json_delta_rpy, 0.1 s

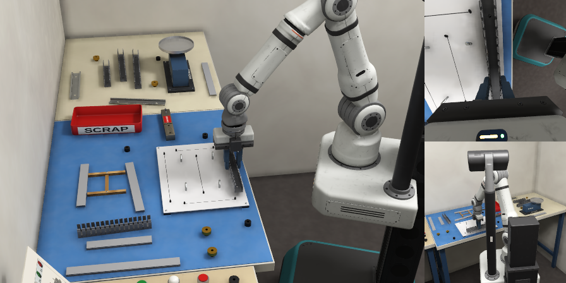R 411 216 896, 0 -1 -100, -93 -38 0, 24. Base. Camera 142 1601 1959, 19 -80 -57, -97 -24 0

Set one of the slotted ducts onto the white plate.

{"arm": {"position": {"x": -0.8, "y": 0.5, "z": -1.7}, "grip": 0.00}}
